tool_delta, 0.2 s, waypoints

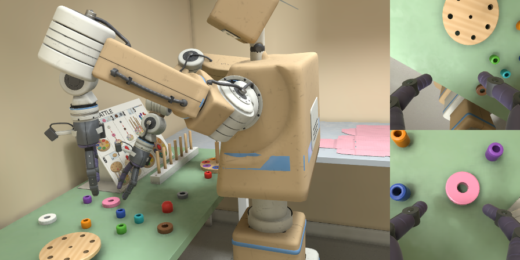R -266 448 1062, -49 85 -20, -38 0 93, 73, tips 0 -45 146, 0 44 147. L -246 293 746, 0 100 0, -24 0 97, 60, tips 0 38 146, 0 -38 146. Base. Camera 495, -2 24 97, 100 7 0

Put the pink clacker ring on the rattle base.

R531512521500500500501t500500500i500500500 L500500500499499500501t500500500i500500500 B500500500
